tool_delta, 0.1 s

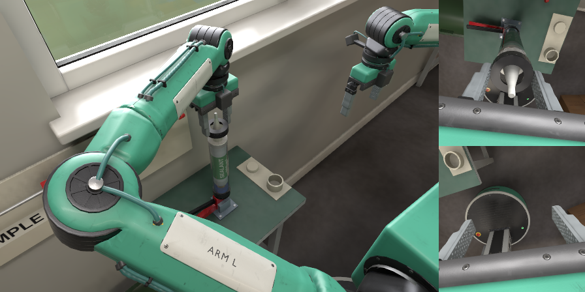R 360 503 639, -1 100 0, 83 1 55, 110. L -32 478 543, 0 100 1, 76 -1 65, 58. Base. Camera 844, -4 71 70, 100 5 0

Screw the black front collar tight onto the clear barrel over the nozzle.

L499500511500500500490 B500500500
